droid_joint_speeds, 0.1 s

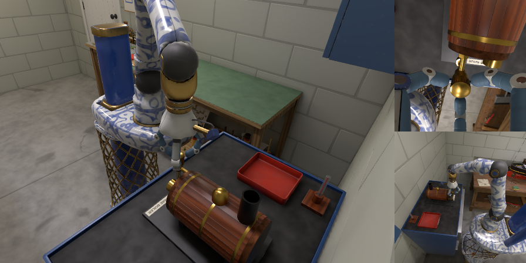R joints 30 15 -1 102 0 64 82, 428 -213 140, 0 0 -100, -37 -93 0, 36, tips 0 -26 132, 22 13 132, -23 13 133. Torso joints 586. Base. Camera 745 -538 540, -52 64 -57, 76 65 5

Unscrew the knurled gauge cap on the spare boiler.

[0.22, 0.01, 0.28, -0.01, -0.10, 0.01, 2.24, 0.75, 0.000, 0.000, 0.000, 0.000, 0.000, 0.000, 0.000, 0.000, 0.000, 0.000, 0.000, 0.000, 0.00]
